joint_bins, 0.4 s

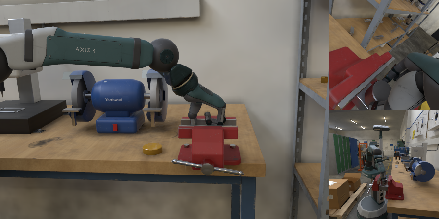R joints -70 43 55 45 15, 287 701 979, -14 8 -99, 52 85 -1, 22, tips 15 21 124, 16 72 125, 6 44 67. Torso joints 490. Camera 887 134 1245, -79 57 -24, 59 80 -4

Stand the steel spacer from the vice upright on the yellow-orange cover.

128 131 93 160 128 20 128 128 128 128 128 128 128 128 127 128
